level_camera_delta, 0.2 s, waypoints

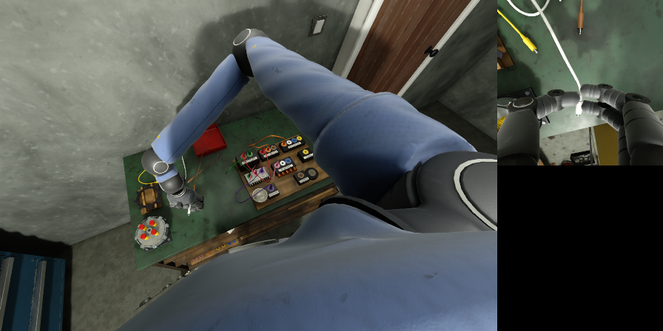R -270 849 299, -2 100 0, 100 2 5, 1, tips 0 -12 158, 15 9 159, -15 13 160. Base. Head -24 58. Camera 1743, 0 85 53, 100 0 0

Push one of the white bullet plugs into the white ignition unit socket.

R489377507498528501499t500510494i500493497m500490495 B500500500 E498500
